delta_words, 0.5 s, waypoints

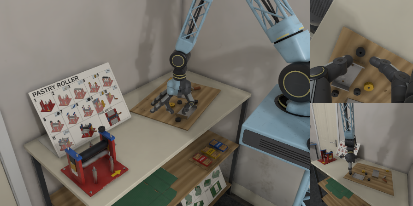R 108 784 1210, 0 100 0, -100 0 9, 36, tips 0 -31 175, 30 122 159, 0 28 178, -30 125 157. Camera 1707, 0 52 85, 100 1 0

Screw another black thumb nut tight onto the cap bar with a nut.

R right 2 down 36 near 1 tipaway 0 open 1t500500500i500503497m500499500r500500500
